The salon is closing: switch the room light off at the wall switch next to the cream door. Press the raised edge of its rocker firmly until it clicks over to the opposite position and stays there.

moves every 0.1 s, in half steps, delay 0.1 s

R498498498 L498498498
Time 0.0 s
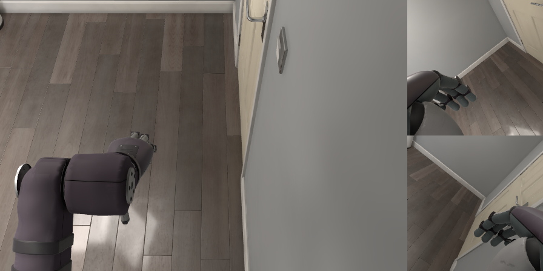C557 R463667332500600500500500600114t515476637i521609641m504609641r487610636l472611618e444662231 L393640350500600500500500400114t515524637i521391641m504391641r487390636l472389618e351660286

R501500510501504494500
R507502529502508482500
R518506557501514470500
R528510580502518462500 L496500500
R538516597502522456500 L496500500
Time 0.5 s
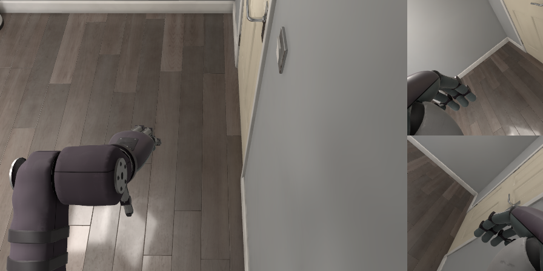C557 R465668337510599500506499600114t515476637i521609641m504609641r487610636l472611618e444661233 L393640350500600500500500400114t515524637i521391641m504391641r487390636l472389618e351660286

R542518604504522453500
R545518608503522451500
R547520610506522453500
R549522612505520451500
R551524612505520451500
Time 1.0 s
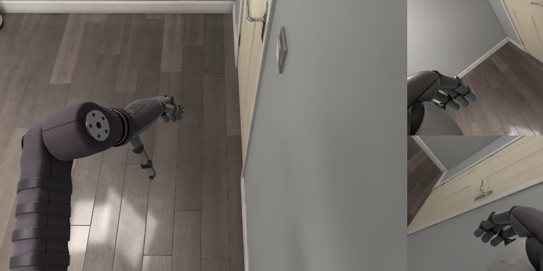C557 R478672361544590497522492597114t515476637i521609641m504609641r487610636l472611618e443656250 L393640350500600500500500400114t515524637i521391641m504391641r487390636l472389618e351660286

R551524612505520451500
R553526611506522453500
R555526611506522453500
R559528611503522451500
R561528611503522451500
